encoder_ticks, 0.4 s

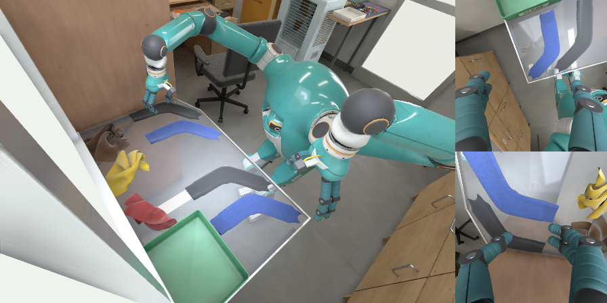R joints 137 48 -95 70 111 -93 14, 598 -114 995, 3 -7 -100, 82 57 -2, 58, tips 0 -39 145, 12 36 146, -12 36 146. L joints 63 138 -14 104 -43 105 -73, 323 416 1140, 0 0 -100, 0 -100 0, 126, tips 0 75 145, 12 -74 147, -12 -74 147. Torso joints 377. Base. Camera 635 580 1574, -29 -55 -78, -94 33 12
3609,2594,972,2845,3316,994,2210,58,0,-39,145,12,36,146,-12,36,146,2769,3613,1891,3226,1555,3239,1221,126,0,75,145,12,-74,147,-12,-74,147,377,0,0,2048

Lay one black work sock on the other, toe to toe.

3556,2565,950,2709,3283,1012,2206,62,0,-40,145,12,39,146,-12,39,146,2770,3613,1891,3225,1555,3240,1221,126,0,75,145,12,-74,147,-12,-74,147,377,0,0,2048
